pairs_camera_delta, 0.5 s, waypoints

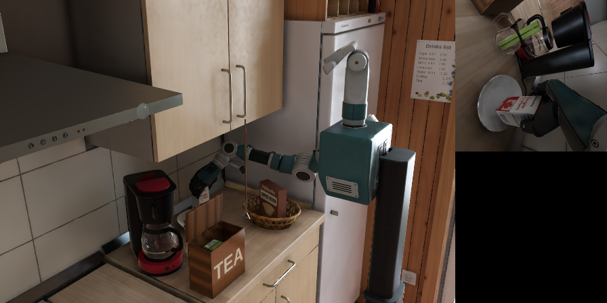R -108 175 1955, -35 74 57, -59 30 -75, 49, tips 15 16 124, 21 80 125, 4 80 125, -13 77 122, -28 83 109. Camera 985, -2 -94 -35

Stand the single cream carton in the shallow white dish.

position x=-14 y=+32 z=-15 rotation rx=-0.3 ry=-11.2 rz=-3.8 grip=-14 thumb thumb_x=-1 thumb_y=+21 thumb_z=-4 index index_x=-1 index_y=-11 index_z=-2 middle middle_x=+0 middle_y=-7 middle_z=-1 ring ring_x=+0 ring_y=-2 ring_z=-1
